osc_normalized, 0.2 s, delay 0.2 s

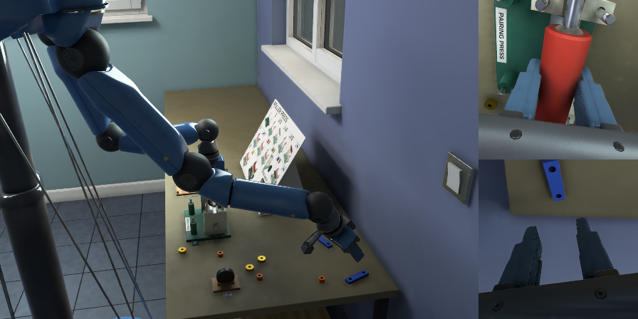R 651 -497 107, 57 3 -82, -5 100 0, 39. L 447 -16 123, 0 0 -100, 95 -32 0, 37. Base. Camera -76 -1279 868, 41 81 -42, 89 -46 -3

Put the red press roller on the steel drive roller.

[0.000, 0.000, 0.000, 0.000, 0.000, 0.000, 0.18, 0.005, 0.006, -0.016, 0.000, 0.000, -0.013, 0.38, 0.000, 0.000, 0.000]
